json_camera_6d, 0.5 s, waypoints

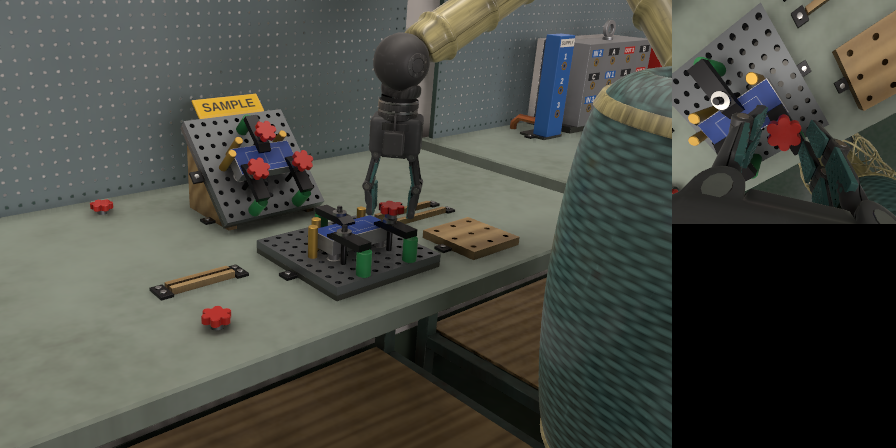R 93 -36 1156, -3 93 37, 98 10 -16, 53. Base. Camera 489, 3 -93 -36
{"arm": {"position": [0.093, -0.036, 1.156], "rotation": [0.184, -0.353, 0.917, 0.982, 0.099, -0.159], "gripper": 0.053}, "base": [0.000, 0.000, 0.000]}

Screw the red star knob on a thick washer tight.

{"arm": {"position": [0.093, -0.034, 1.157], "rotation": [0.305, -0.338, 0.890, 0.952, 0.141, -0.273], "gripper": 0.030}, "base": [0.000, 0.000, 0.000]}
